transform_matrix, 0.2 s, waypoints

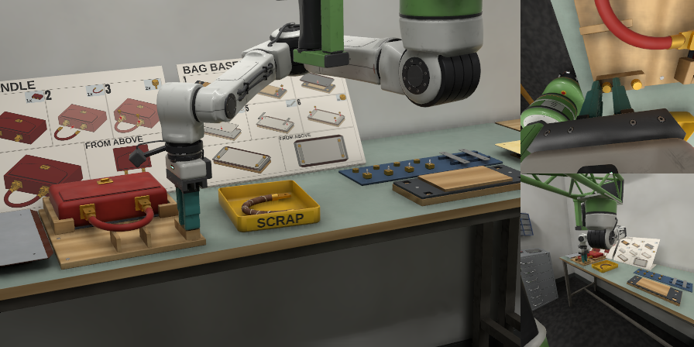R 594 378 33, 0 0 -100, 99 -15 0, 22. Base. Camera -758 1048 563, 82 -50 -28, -53 -85 -4
matrix: 0.149 0.989 0.000 0.594 0.989 -0.149 -0.002 0.378 -0.002 0.000 -1.000 0.033; gripper: 0.022
base: 0.000 0.000 0.000

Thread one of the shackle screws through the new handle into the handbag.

matrix: 0.148 0.989 0.000 0.593 0.989 -0.148 -0.001 0.378 -0.002 0.000 -1.000 0.033; gripper: 0.000
